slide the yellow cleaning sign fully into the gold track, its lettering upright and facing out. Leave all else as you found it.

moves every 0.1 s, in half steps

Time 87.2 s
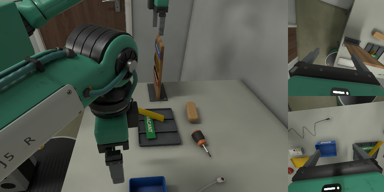C538 R486580305499600500485500599110e429539234 L517559445500600500516500401110e441518497

R499498502500500500494 L496498502
R499500514500486500500
R502504535499466502490 L499498502
R507510560497440503500
R512514580497418503490
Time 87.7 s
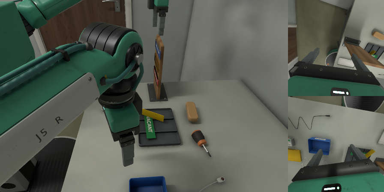C538 R488582314498600498455500589085e435537238 L517559445500600500516500401110e441518497

R514516590497406503500e577478561 L497500503
R515516592497404503489e578480566
R515518592496404502500e577488571
R515520592496402502490e574496574
R514522590494402501500e569496577
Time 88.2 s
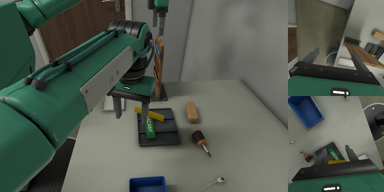C538 R493587338498600493402500521063e454534255 L517559445500600500516500401110e441518497

R514526590496402499489e563500578
R516530588496404499500e557506575
R516534588497404497490e553512574
R515538585495402496500e547516572
R515538585497404495494e541516570
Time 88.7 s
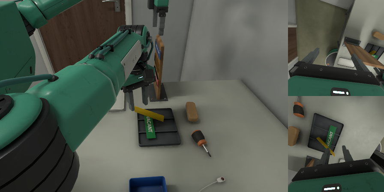C538 R497597360507599490422499437036e469535274 L517559445500600500516500401110e441517497

R513536575498414496500
R510528560498432496500
R506518536500456497500
hold
R499498502501496498500
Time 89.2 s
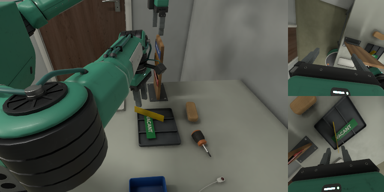C538 R500602371512599494456500410036e474538285 L517559445500600500516500401110e441518497

R498498499
R498498499500500500497
R505518494
R513544485501500498482
R514558483
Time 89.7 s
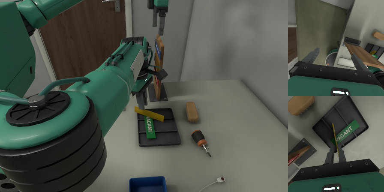C538 R501608369513599494456500410015e474541284 L517559445500600500516500401110e441518497

R510548488
R507528495e502508501
Re502502504
hold
R497498500500500500484
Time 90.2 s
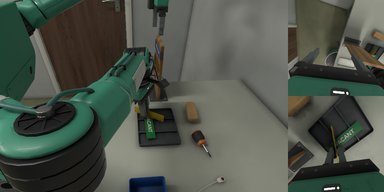C538 R503613369513599494456500410015e474544283 L517559445500600500516500401110e441517497

hold
hold
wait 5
R497496500
hold
hold
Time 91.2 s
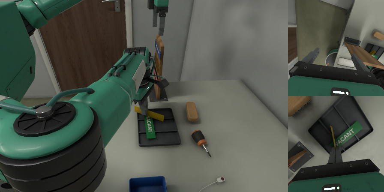C538 R503613369513599494456500410001e474544283 L517559445500600500516500401110e441517497

hold
R498480490500510500500
R498462480498524499500
R498458477498554499500
R498466480498582499500e501480508
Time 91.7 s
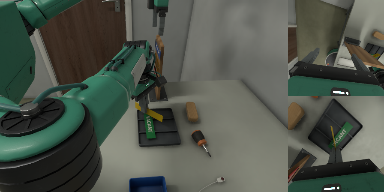C538 R503607365511599490433500426001e473541281 L517559445500600500516500401110e441517497

R498472483497594497500e503478515
R497472485494596498500
R497474485494598501500
R497472485494598501500
R497474485494598501500e501486508
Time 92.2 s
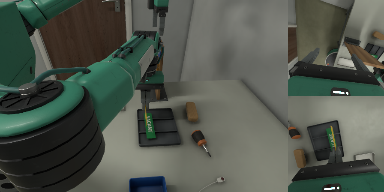C538 R502600361499598480400500505001e474537284 L517559445500600500516500401110e441518497

R497472487496596502500e499484504
R497472487496596502500e497488497
R499474489496596502500e497490497
R499474492496598505500
R499472494496596505500
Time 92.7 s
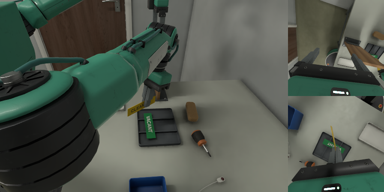C538 R503593358481597486441500580001e472533283 L517559445500600500516500401110e441518497

R503472500498596506500e495494491
R506474505499596504500e493490489
R510476513501598506500e493492489
R510478519501598506500e493494489
R512480526501596506500e493494489
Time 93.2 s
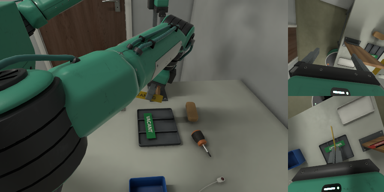C538 R505587361473596507525500597001e470531279 L517559445500600500516500401110e441518497

R513484529502596504500e492492488
R514486530503598505500e492492488
R516488528503598505500e489488485
R517488530505596504500e487484484
R516490528504594501500e487482487
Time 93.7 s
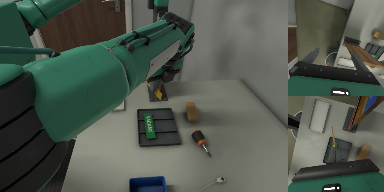C538 R510585369486595529591500542001e467527275 L517559445500600500516500401110e441517497

R514490524504580501500e489482491
R510492516504560501500e493484496
R505494509503532500500
hold
R499498502500502500500
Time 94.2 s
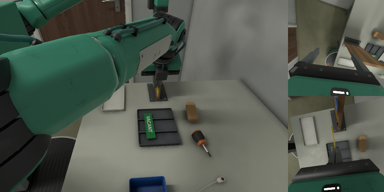C538 R512584372498594534600500507001e465524274 L517559445500600500516500401110e441518497

hold
hold
R503502505503500500500
R510506510504500501500
R514508511504500501500
R513508513506500499500
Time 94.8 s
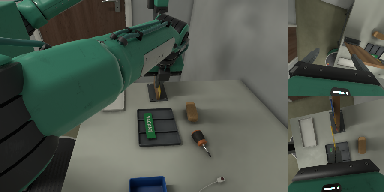C538 R514585374497593537600500507001e466525275 L517559445500600500516500401110e441518497

R509504515506500499500
R506500515
R505498512
R506498508
R505500504
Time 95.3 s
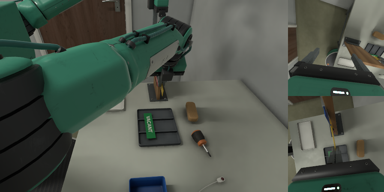C538 R517586377497592539600500507001e468527277 L517559445500600500516500401110e441517497

hold
R501502498497500500500
R500502497493500499500
R498496499486502499500
R497488500478502498500
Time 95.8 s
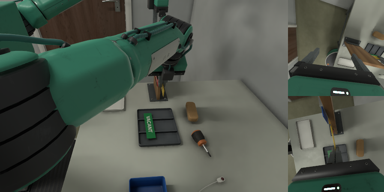C538 R517586376497594534600500507001e469525280 L517559445500600500516500401110e441518497

R499486502476500498500
R497486503476500498500
R498488506478500498500
R497488510483502499500
R498492506490502500500
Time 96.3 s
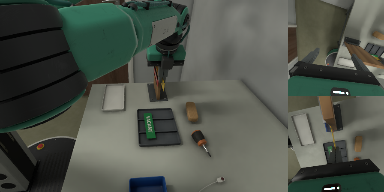C538 R517583378498599516600501507001e470518289 L517559445500600500516500401110e441518497

R499496502496500499500
R498498499
hold
R497498500e501496508
R496498507
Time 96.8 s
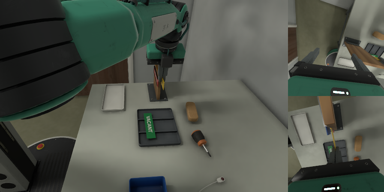C538 R517582378499599514600500507001e470517291 L517559445500600500516500401110e441518497

R496498517
R496498527
R495498532
R493498533
R496498530
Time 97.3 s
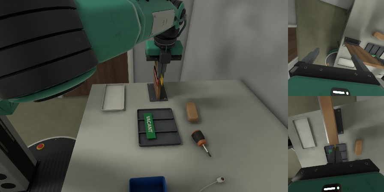C538 R516582385499599514600500507001e472517296 L517559445500600500516500401110e441518497

R496498517
hold
hold
R498498499501500498511
hold
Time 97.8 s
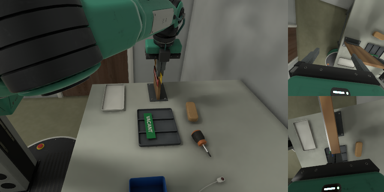C538 R516582387499599514600500507010e472517298 L517559445500600500516500401110e441518497

hold
hold
R497498495
R500498472
R502496444e489500463
R503496427
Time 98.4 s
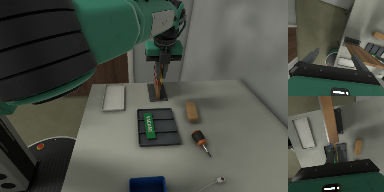C538 R516582381499599514600500507011e471517293 L517559445500600500516500401110e441518497

R501496426
R496500448
R492498475
R487498497
R488498505
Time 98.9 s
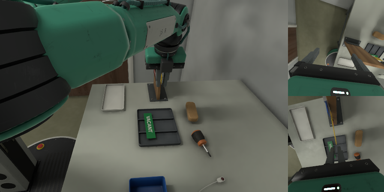C538 R515582370499599515600500507011e467517284 L517559445500600500516500401110e441518497

R490498512503500500500
R495498519508500499500
R494500529514500501500
R495500537519500502500
R494500542522500502500e509518502
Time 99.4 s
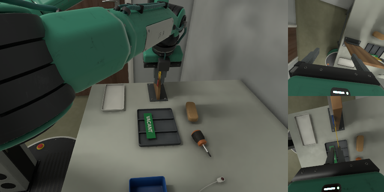C538 R514582377499597523600500507011e469520284 L517559445500600500516500401110e441518497

R494498545523500501500
R494500545523500501500
R495502540522500502500
R497498532514500501500
R498498522
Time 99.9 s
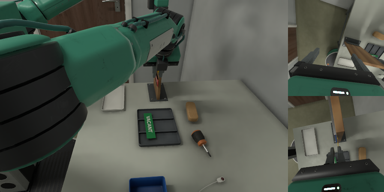C538 R514583387497591540600500507011e470524284 L517559445500600500516500401110e441518497

R496498515
R495498512
hold
hold
hold
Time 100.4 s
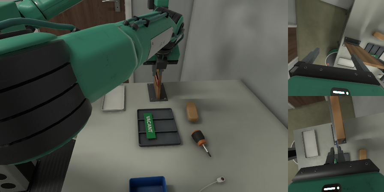C538 R513583389497591541600500506011e471524285 L517559445500600500516500401110e441518497

R489498485 L497498500
R478496467500500500529
R468490463e481492464
R460484473500500500540
R454482480500500500531 L497498500
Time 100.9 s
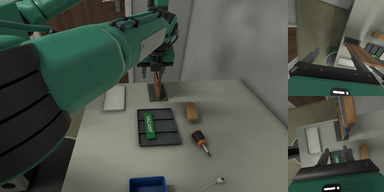C538 R508581383498591541600500506055e467523278 L517559445500600500516500401110e441517497

R451484483500498500540
R451482483
R453482485500500500522
R459484487
R469490490
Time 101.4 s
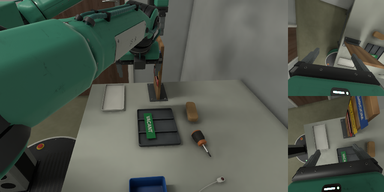C538 R496577379498591541600499507110e462521271 L517559445500600500516500401110e441518497

R484494494
hold
hold
R497498500
hold
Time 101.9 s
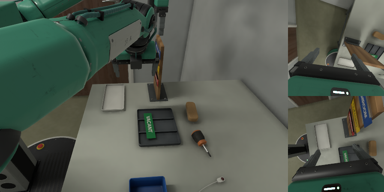C538 R494576378497591541600500507110e461521270 L517559445500600500516500401110e441518497

hold
hold
hold
hold
hold
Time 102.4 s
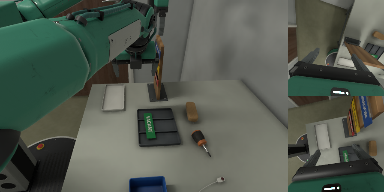C538 R494576378497591541600500507110e461521270 L517559445500600500516500401110e441518497

done
